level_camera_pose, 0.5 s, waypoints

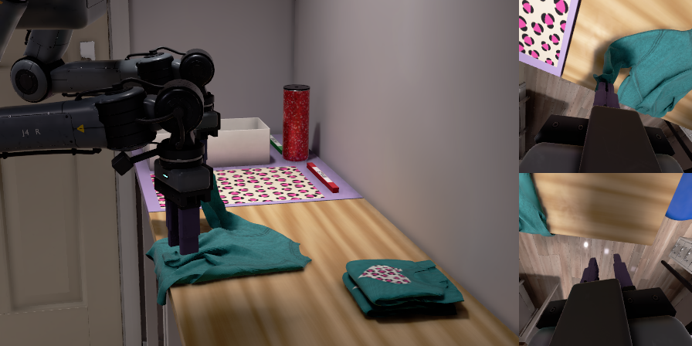R -113 444 1138, 0 100 0, 51 0 -86, 30. L -126 463 1614, 0 100 0, 48 1 -88, 3. Base. Camera 595, 0 28 96, 100 -1 0
R472611534500600500551500414030 L469616653500600500548501412003 B500500500

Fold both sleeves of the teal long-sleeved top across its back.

L469615653500600500547500412000
